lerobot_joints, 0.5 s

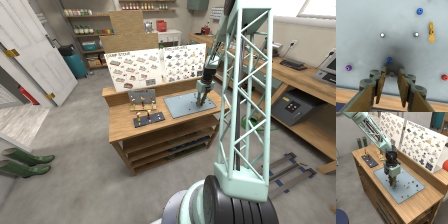R joints 29 45 103 0 32 -29, 712 -380 893, 0 0 -100, 0 -100 0, 28. Torso joints 150. Camera 56 182 1583, 67 -25 -70, -34 -94 0
{"j1.pos": 29.1, "j2.pos": 45.2, "j3.pos": 102.6, "j4.pos": 0.1, "j5.pos": 32.3, "j6.pos": -29.3, "grip.pos": 16, "t1.pos": 149.8}

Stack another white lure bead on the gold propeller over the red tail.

{"j1.pos": 29.1, "j2.pos": 45.9, "j3.pos": 102.7, "j4.pos": 0.1, "j5.pos": 31.4, "j6.pos": -29.2, "grip.pos": 5, "t1.pos": 149.7}
